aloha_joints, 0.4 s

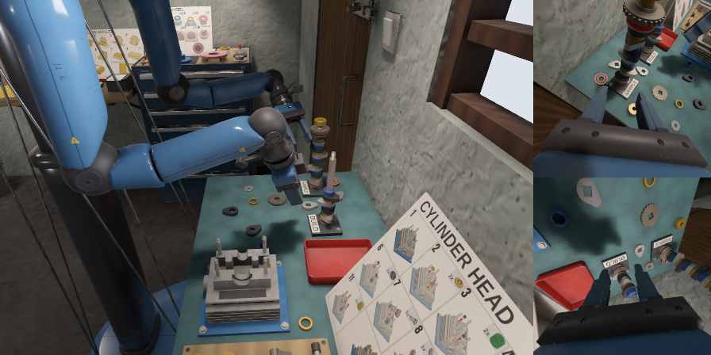R joints -15 -10 112 14 -81 16, 428 -69 128, 29 32 -90, -3 95 32, 43. L joints 25 -3 96 50 -88 95, 468 207 129, 38 -67 -64, -87 -49 0, 50. Torso joints 836. Base. Camera 365 -721 589, -1 84 -54, 100 -1 -2
[0.435, -0.057, 1.669, 0.874, -1.539, 1.650, 0.54, -0.260, -0.168, 1.961, 0.239, -1.418, 0.286, 0.46, 0.836, 0.000, 0.000, 0.000]

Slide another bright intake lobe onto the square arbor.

[0.435, -0.057, 1.669, 0.873, -1.539, 1.650, 0.54, -0.399, -0.181, 1.951, 0.085, -1.367, -0.138, 0.46, 0.836, 0.000, 0.000, 0.000]
